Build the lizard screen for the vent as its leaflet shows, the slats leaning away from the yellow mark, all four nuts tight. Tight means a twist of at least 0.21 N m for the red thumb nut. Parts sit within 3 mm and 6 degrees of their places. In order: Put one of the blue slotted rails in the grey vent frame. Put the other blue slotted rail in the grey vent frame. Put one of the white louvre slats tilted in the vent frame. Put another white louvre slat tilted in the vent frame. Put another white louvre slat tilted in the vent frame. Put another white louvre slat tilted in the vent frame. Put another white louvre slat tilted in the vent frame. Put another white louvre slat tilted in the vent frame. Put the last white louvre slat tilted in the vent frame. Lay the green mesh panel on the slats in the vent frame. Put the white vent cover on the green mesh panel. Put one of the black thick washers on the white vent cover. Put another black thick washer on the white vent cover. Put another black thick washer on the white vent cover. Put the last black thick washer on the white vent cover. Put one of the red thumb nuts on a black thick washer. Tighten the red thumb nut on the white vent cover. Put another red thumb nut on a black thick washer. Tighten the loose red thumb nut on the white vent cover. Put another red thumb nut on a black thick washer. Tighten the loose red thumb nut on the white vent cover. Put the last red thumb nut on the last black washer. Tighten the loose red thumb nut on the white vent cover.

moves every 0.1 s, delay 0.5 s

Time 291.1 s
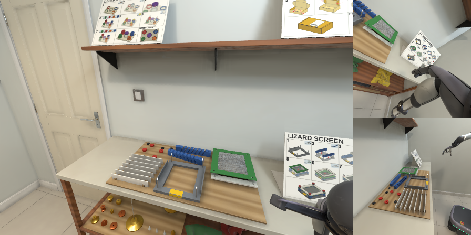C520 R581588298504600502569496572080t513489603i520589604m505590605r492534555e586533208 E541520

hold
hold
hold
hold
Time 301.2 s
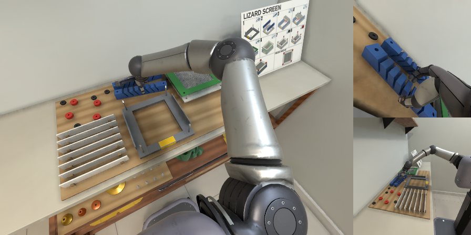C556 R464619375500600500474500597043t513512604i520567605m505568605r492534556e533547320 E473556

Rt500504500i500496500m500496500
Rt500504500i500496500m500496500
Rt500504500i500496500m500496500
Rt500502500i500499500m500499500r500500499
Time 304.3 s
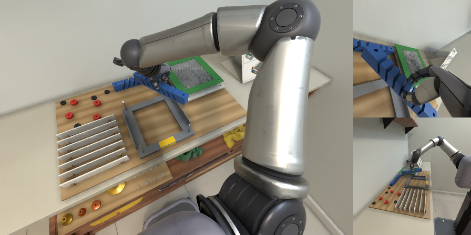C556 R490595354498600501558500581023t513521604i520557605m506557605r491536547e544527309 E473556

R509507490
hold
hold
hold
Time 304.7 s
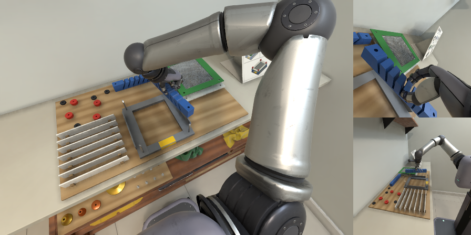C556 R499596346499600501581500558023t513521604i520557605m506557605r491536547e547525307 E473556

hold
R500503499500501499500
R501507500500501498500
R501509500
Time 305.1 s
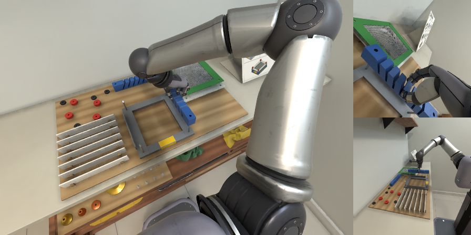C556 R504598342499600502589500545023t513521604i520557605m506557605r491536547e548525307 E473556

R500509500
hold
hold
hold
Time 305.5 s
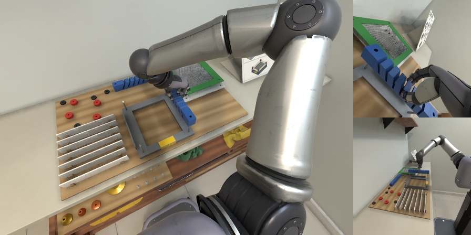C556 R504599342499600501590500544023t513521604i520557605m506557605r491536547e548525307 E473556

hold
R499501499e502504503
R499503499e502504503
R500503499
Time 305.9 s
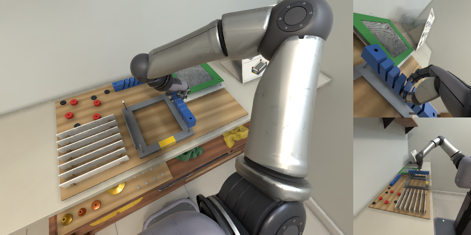C556 R504602342501600501590499544023t513521604i520557605m506557605r491536547e547526308 E473556

R500502500
hold
R498500500
R498500498
hold
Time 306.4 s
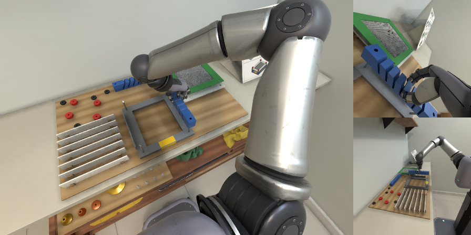C556 R504602342501600501590499544023t513521604i520557605m506557605r491536547e547527308 E473556

R499501497t502514497m499492497r500501500
hold
R500500498
R500500499
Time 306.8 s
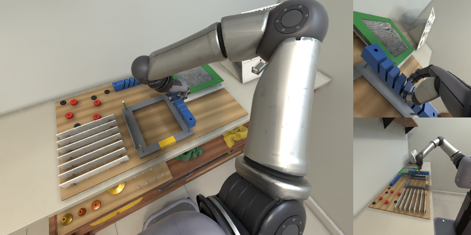C556 R504603343501600501590499544023t513521604i520557605m506557605r491536547e547527309 E473556

R500502499
R499503500
R499503499
R499501499
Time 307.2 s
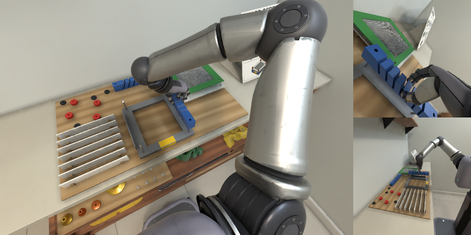C556 R504604342501600501590499544023t513521605i520557605m505557605r491537547e546527309 E473556

hold
hold
R500501499499500501500
R500504499
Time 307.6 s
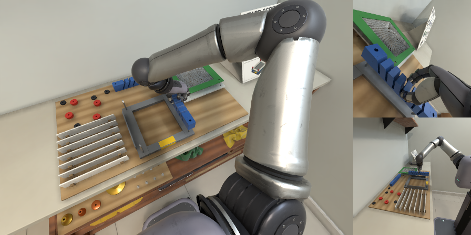C556 R504605342501600501590499544023t513521605i520557605m505557605r491537547e546527309 E473556

R500508499
R500512499
R499514499t502515496i500494499
R500515499500500501500
R500515499
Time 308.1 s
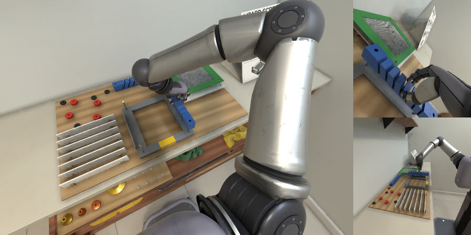C556 R504605342500600501590499544023t513521605i520557605m505557605r491537547e546528309 E473556

R500515499
R500512499
R499509499e500507505
R499507499e501506504
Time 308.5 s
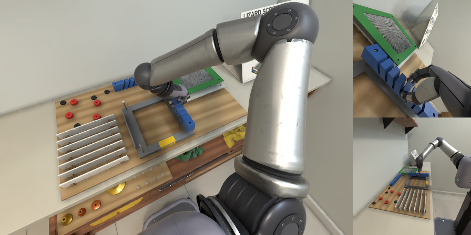C556 R504609342500600500590500544023t513521605i520557605m505557605r491537547e546529310 E473556

Re501505503
R499502499
hold
hold
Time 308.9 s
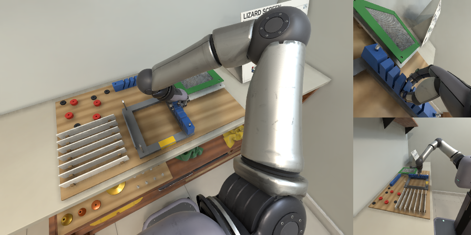C556 R505614342499600500590501544023t513521605i520557605m505557605r491537547e545531311 E473556

Rt501511497i499495499m500495498
Rt500504499i500498499m500498499
Rt500499500i500501500m500501500
Rt500498500i500502500m500502500
R500500499t500497500i500504500m500504500
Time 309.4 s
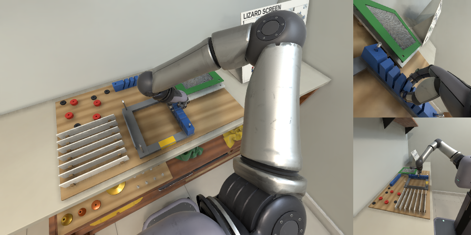C556 R504616343499600500590501544023t513521605i520557605m505557605r491537547e545532313 E473556

Rt500496500i500505500m500505500
Rt500495500i500507500m500507500r500499504
Ri500504500m500507500
Rm500503500r500499504
Rm500499500r500499504
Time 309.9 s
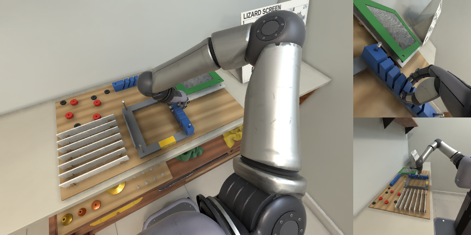C556 R504616342499600500590501544027t513519605i520558605m505559605r491537547e545532313 E473556

Rr500499504
Rm500499500r500499504
hold
hold
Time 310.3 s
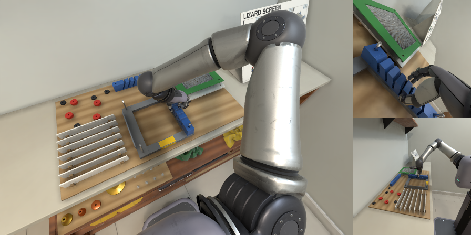C556 R505616342499600500590501544039t513514605i520565605m505566605r492536550e545532313 E473556

R498492500500499500500t500497500i500503500m500503500
R497483501500498500500
R495469503500496500500
R492459506500493500500t500499500
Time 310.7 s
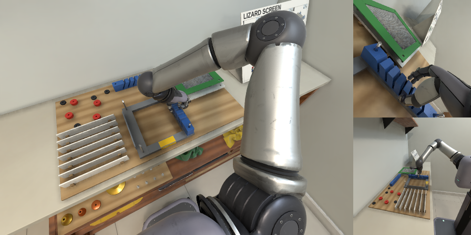C556 R505616342499600500590501544038t513514605i520565605m505565605r492534555e545532313 E473556

R484457513500486500500
R476463522500479500500e497492495
R467475530500471500500e491499501
R461487537500466500500e487506506
R458495540501463499500e484509508
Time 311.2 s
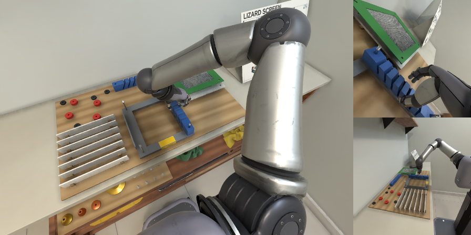C556 R504610343499600500588501547044t513511605i520568605m505567605r492534555e546529310 E473556

R456498541501461499500e483512510
R455499541501460500500e484514511
R455499541501460500500e484516511
R456500542501460500500e484519511
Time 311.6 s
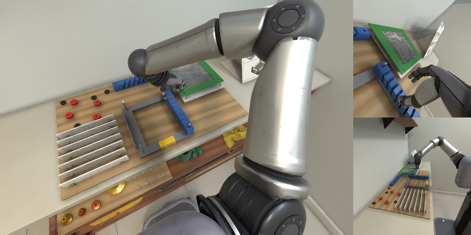C556 R498600349498600499578502562044t513511605i520568605m505567605r492534555e545527309 E473556

R456500542501461500500e483522512
R456500542501461500500
R456500541501461501500
R458504540502462501500
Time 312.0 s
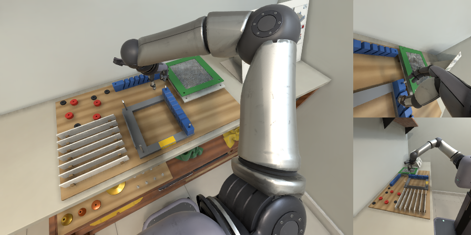C556 R485599362500600499547501588044t513511605i520568605m505567605r492534555e540531312 E473556

R461509536502465501500
R470519528502473501500
R479527520501481501500
R487528512501488501500
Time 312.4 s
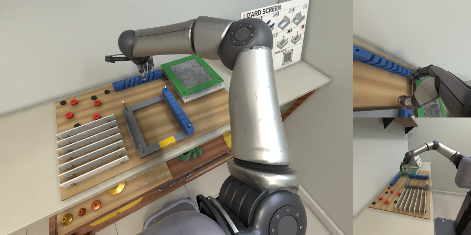C556 R471599375501600498506502600044t513511605i520568605m505567605r492534555e534537316 E473556

R492523506
R496514502
hold
R499502499500499500500
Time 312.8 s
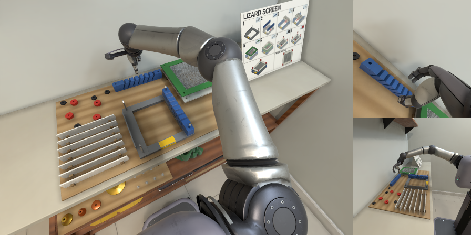C556 R458603388501600499465501594044t513511605i520568605m505567605r492534555e524550319 E473556

hold
hold
hold
R500510499
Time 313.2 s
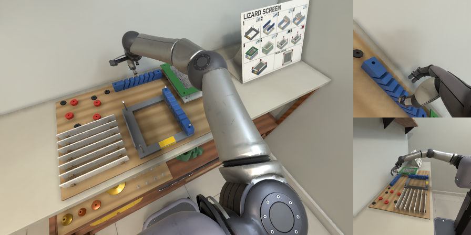C556 R455610390500600500458500591044t513511605i520568605m505567605r492534555e521555320 E473556

R500520499e501513502
R501527499
R501525499
R500517499
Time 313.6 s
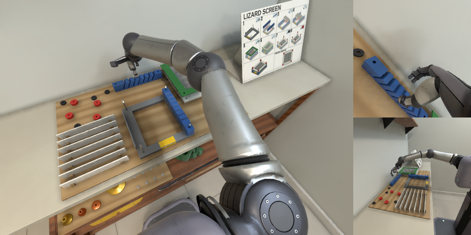C556 R455610391500600500457500590044t513511605i520568605m505567605r492534555e521555320 E473556

hold
hold
hold
R500500499
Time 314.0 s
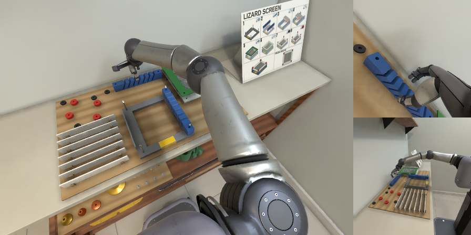C556 R455616391500600499457501590044t513511605i520568605m505567605r492534555e521558320 E473556

hold
hold
hold
Rt500505500i500495500m500495500
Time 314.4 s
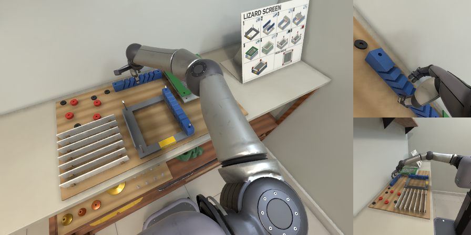C556 R455620391500600500457500590044t513511605i520568605m505567605r492534555e521560321 E473556

hold
Rt500505500i500495500
Rt500505500i500495500m500495500
Rt500505500i500495500
Rt500505500i500495500m500496500
Rt500505500i500495500m500496500
Rt500500499i500495500m500496500
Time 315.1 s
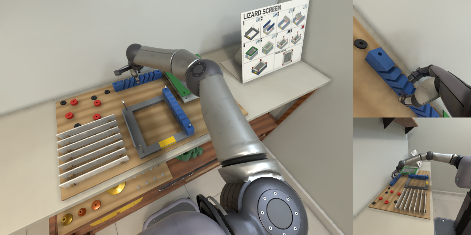C556 R455620391500600500457500590036t513515605i520564605m505563605r492534555e521560321 E473556

Ri500500499m500498500
Rt500507498i499497499
Rt501515497i499496499m500498499r500500498
Rt501518496i499493499m500495498
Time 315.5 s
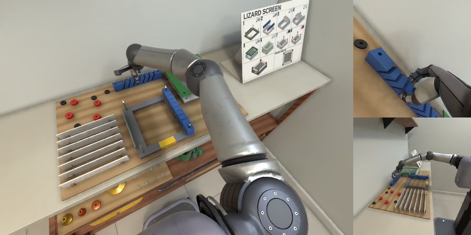C556 R455620391500600500457500590027t513519605i520558605m505559605r492534555e521560321 E473556

R500497498r500500497
R500495498t501514497i499491498m500493498
R500487498r500500498
R500476497501499500500m500493497r500500498
